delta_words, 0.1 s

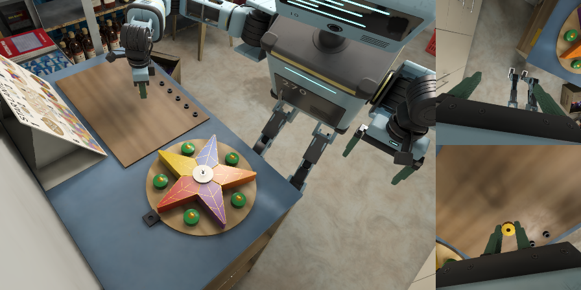R -191 718 766, 0 100 0, -21 0 98, 26. L 412 546 388, 0 100 0, -80 0 60, 110. Base. Camera 784, 7 79 61, 100 -9 0

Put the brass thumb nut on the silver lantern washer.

R right 36 up 9 near 52 ccw 9 close 26 L right 0 B500500500
